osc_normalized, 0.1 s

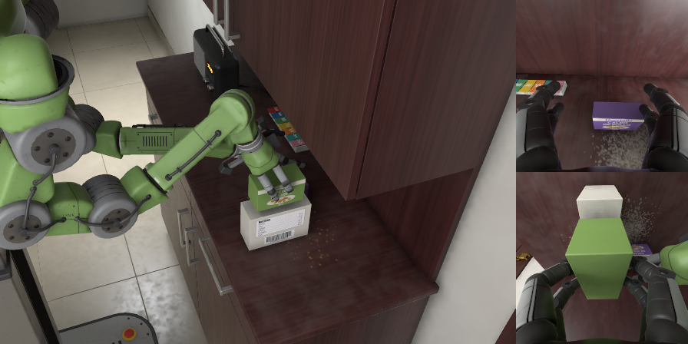R 538 -127 1065, 42 1 -91, 0 100 0, 53, tips 18 -35 146, 18 33 146, -18 34 146, -18 -35 146. L 641 23 1002, 90 1 -43, 1 -100 0, 122, tips 18 69 147, 18 -69 147, -18 -69 147, -18 69 146. Camera 132 -980 1942, 29 69 -67, 93 -37 3

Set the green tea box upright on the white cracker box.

[0.006, 0.002, -0.018, 0.000, 0.000, 0.000, 0.40, 0.000, 0.000, 0.000, 0.000, 0.000, 0.000, 0.000, 0.000, 0.000, 0.000, 0.000, 0.000, 0.000, 0.000, 0.000, 0.000, 0.000, 0.000, -0.94, 0.000, 0.000, 0.000, 0.000, 0.000, 0.000, 0.000, 0.000, 0.000, 0.000, 0.000, 0.000]
